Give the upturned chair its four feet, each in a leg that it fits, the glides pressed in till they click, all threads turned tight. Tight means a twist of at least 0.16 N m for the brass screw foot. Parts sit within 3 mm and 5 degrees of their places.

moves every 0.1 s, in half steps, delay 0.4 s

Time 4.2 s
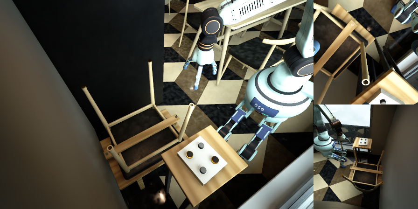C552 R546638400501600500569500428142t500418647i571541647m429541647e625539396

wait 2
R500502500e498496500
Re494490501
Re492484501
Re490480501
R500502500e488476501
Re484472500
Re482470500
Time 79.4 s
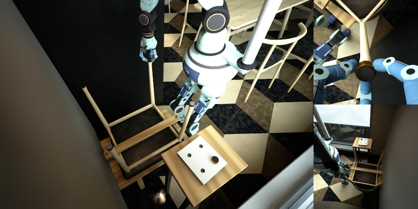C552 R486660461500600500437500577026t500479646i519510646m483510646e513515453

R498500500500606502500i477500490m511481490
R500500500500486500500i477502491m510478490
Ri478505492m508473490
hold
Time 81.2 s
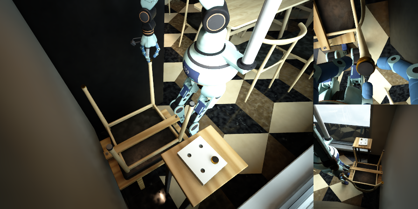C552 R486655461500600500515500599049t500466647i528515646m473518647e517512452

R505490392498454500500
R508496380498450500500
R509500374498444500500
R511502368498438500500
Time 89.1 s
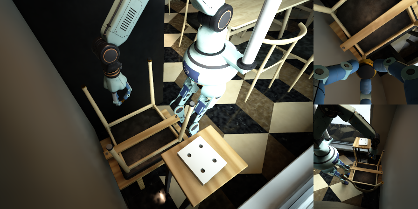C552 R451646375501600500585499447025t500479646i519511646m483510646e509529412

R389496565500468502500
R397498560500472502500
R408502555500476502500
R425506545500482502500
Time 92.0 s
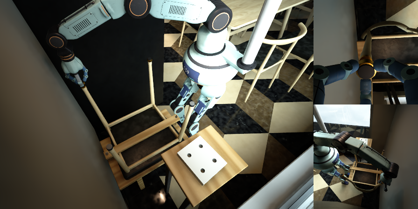C552 R396655409500600500600500496025t500479646i519511646m483510646e477567428

R500510500
R500510500i483488491m516492492
R500512500
R500500500
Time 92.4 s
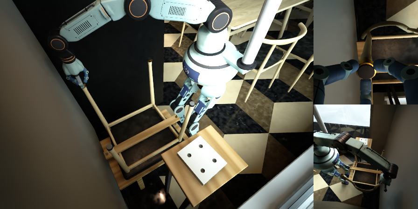C552 R396657409500600500600500496025t500479646i519511646m483510646e477568428

hold
hold
hold
hold
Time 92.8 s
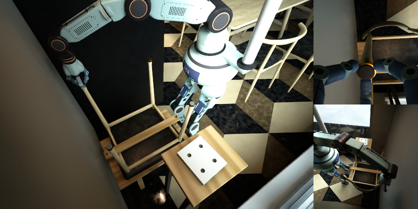C552 R396658409500600500600500496025t500479646i519510646m483510646e477569428

hold
R500500500498546500500t501515493i482488490m517491491
R500500500498592500500t501515493
R500500500500610498500t501515493i481489490m516490491
R500500500500610498500t501515493
R502502500500610500500
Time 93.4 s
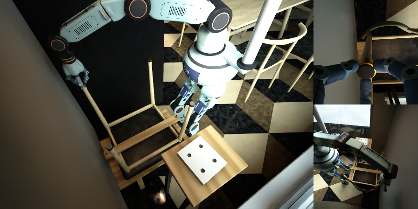C552 R396658409500600500600500496025t500479646i519510646m483510646e477569428

R502502500498610500500
R502500500498612500500
R502500500500612498500
R502502498500612498500
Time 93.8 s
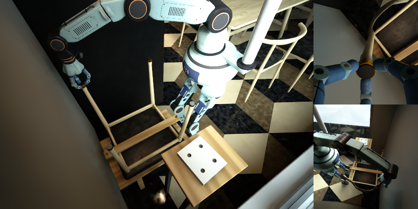C552 R396658409500600500571500429025t500479646i519510646m483510646e477569428

R502502498498610500500
R502500498498612500500
R502500498500612498500
R502502496500612498500
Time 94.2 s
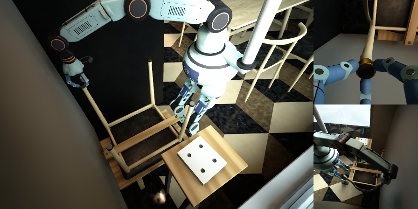C552 R396658409500600500495500400025t500479646i519510646m483510646e477569428

R502502496500610500500
R502500496498610500500
R500502496498612500500
R500502496500614500500
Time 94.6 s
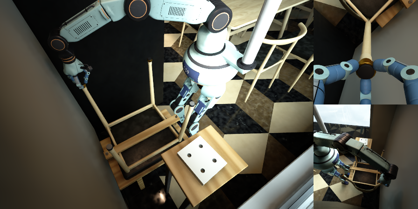C552 R396658409500600500423500436025t500479646i518510646m483510646e477569428

R500500496500612500500
R500502496500610500500
R500502496498612500500
R498500496498612500500
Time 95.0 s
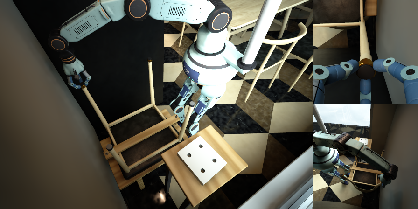C552 R396658409500600500401500513025t500480646i518511646m483510646e477569429

R498500498500612500500
R498502498500612500500
R498502498500612500500
R498500498500612500500
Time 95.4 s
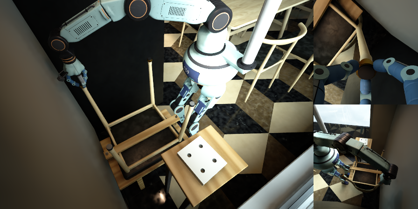C552 R397658409500600500442500582025t500480646i518511646m483510646e477569428

R498502498500610500500
R500502498498612500500
R500502500498604500500
R500502500500566500500
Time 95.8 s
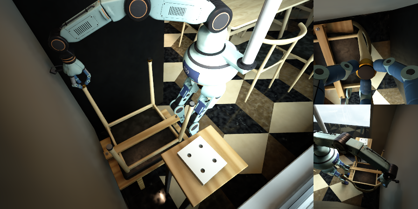C552 R396658409500600500522500597025t500480646i518511646m483510646e477569428

R500500500500524500500
hold
hold
R500502500500496500500t500508497i490494496m509495496
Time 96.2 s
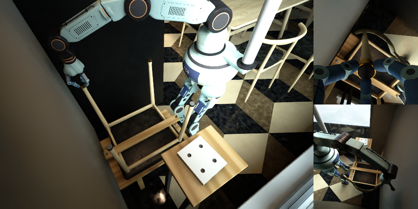C552 R396658409500600499586500552025t500480646i519510646m483510646e477569428

R500502500500486500500t500501500i499500500m501500500
R500502500500448500500t500498500i502501500m498501500
R500502500500408500500t500496500i504501500m497502500
R500502500500390500500
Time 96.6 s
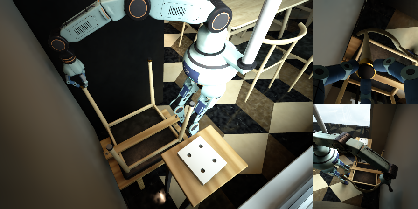C552 R396658409500600500591500542025t500480646i519510646m483510646e477569428

R498500500500388500500
R500500500500390502500m498502500
R500502500500388502500t500499500i500501500m498501500
R500500500502386500500m498501500
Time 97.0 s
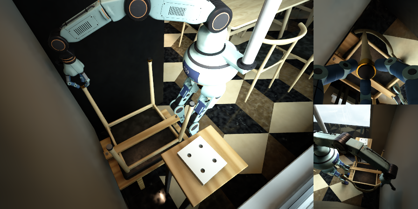C552 R396658409500600500569500572031t500477646i521512647m481511646e477569428

R500500500502388500500t500499500
R500500500500388500500
R500500502500388500500
R500502502500386500500
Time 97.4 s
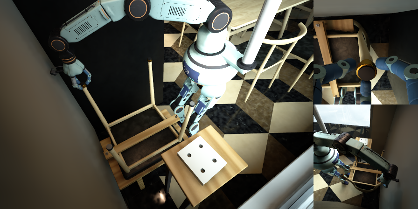C552 R396658409500600500493500600035t500475646i523512647m478513646e477569428

R500502500500390500500
R500500500500388500500
R500500500500388500500
R500500500500388500500
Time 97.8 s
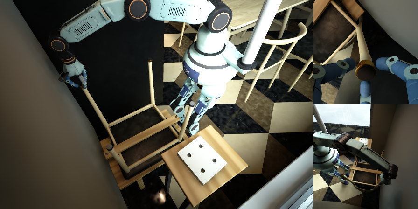C552 R396658409500600500421500561036t500474646i523513647m477513647e477569428

R500502500500388500500
R500502500500388500500
R500500500500388500500
R500500500500388502500
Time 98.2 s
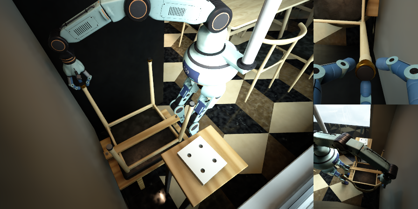C552 R396658409500600500401500483037t500474646i523513647m477513647e477569428

R500500500500388502500
R500500502502388500500
R500500500502390500500
R500502500500388500500
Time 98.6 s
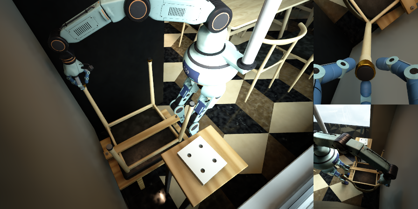C552 R396658409501600500447500415037t500474646i523513647m477513647e477570428

R500500500500388500500
R500500500500388502500
R500500500500388502500
R500502500500386500500
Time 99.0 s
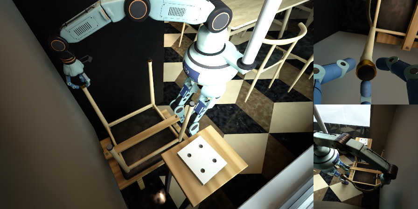C552 R396659409500600500528500404037t500474646i523513647m477513647e477570428

R500502500500394500500
R500500500500434500500
hold
R500500500500496500500
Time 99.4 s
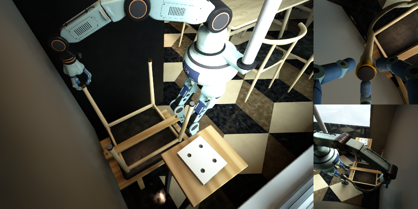C552 R396659409500600500589500455037t500474646i523513647m477513647e477569428

hold
hold
R500500500500504500500t500505500i495497500m504497500
R500500500500508500500
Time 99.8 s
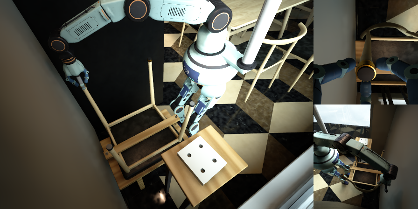C552 R396659409501600500600499504037t500474646i523513647m477513647e477570429

R500500500500510500500t500505500i495497500m504498500
R500500500500518500500i499500500m505498500
R500500500500552500500t500505498i492496496m507496497
R500502500500590500500t500510495i485492492m513491493
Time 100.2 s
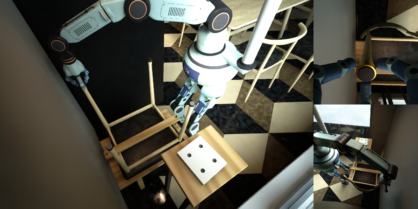C552 R396659409501600500600499504035t500475646i522513647m478513647e477570429

R500502500500608500500t500510495i484492492
R500500500500610500500t500511495i483492492m514491492
R500500500500612498500t500513494i482491491m515490491
R500500500500612498500t500514494i480490490m517489490
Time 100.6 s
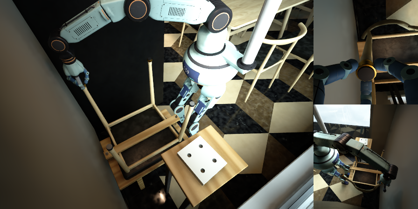C552 R396659409500600500599500484028t500478647i520511647m481512647e477570429

R500500500500614500500
R500498500500612500500
R500500500498610500500
R500500500498612500500
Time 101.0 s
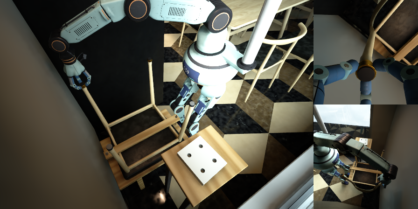C552 R396659409500600500556500417026t500479646i519510646m482510646e477570428

R500500500500614500500
R500500500500612498500
R500500500500610500500
R500500500500612500500
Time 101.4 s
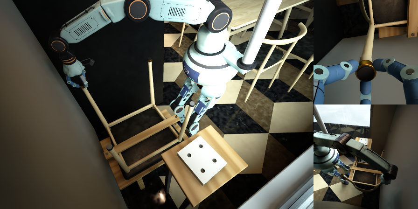C552 R396659409500600500476500403026t500479646i519510646m482510646e477570428

R500500500498612500500
R500500500498612500500
R500500500500612500500
R500500500500610500500
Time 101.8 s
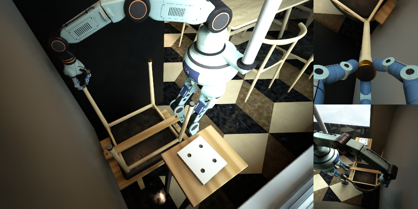C552 R396659409500600500412500453026t500479646i519510646m482510646e477570428

R500500500500612500500
R500500500500612500500
R498500500500612500500
R498500500498612500500
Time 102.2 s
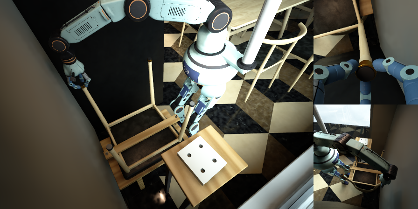C552 R396659409500600500406500533026t500479646i519510646m482510646e477570428

R500500500498614500500
R500500500500612500500
R500500500500612498500
R500500500500612500500
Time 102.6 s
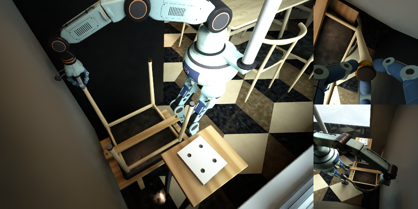C552 R396659409500600500461500592026t500479646i518510646m482510646e477570428

R500500500500612500500
R500500500500606500500
R500500500500566500500
R500500500500524500500
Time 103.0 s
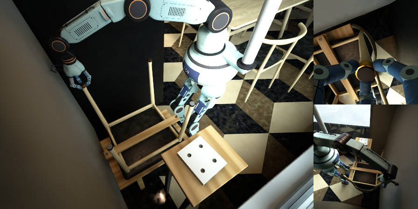C552 R396659409500600500542500591026t500479646i518510646m482510646e477570429

Rt500512495i484492492m514491493
Rt500510496i486494494m511493494
Rt500507497i490495496m509494496
R500500500500496500500t500503499i496498499m503498499
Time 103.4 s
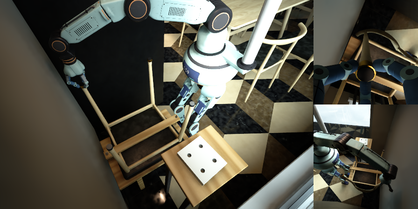C552 R396659409500600500590500543026t500479646i518510646m482510646e477569428

R500500500500486500500t500499500i501500500m499500500
R500500500500448500500t500497500i503501500m498501500
R500500500500410500500t500497500i503501500m498502500
R500500500500392500500
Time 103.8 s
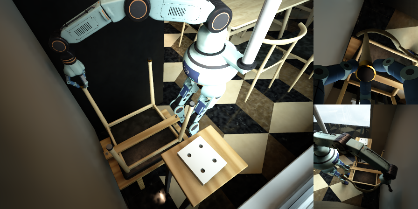C552 R396659409500600500591500541027t500479646i519510647m481510646e477570428

R500500500500388500500i502501500
R500500500500388500500t500499500m499501500
R500500500500388500500t500499500i501501500m499501500
R500500500500390500500
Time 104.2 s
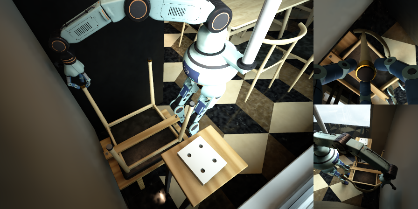C552 R396659409500600500562500578033t500475646i521512647m479511647e477570428

R500500500500386502500t500499500
R500500500500388502500
R500500500500388500500
R500500500500388500500
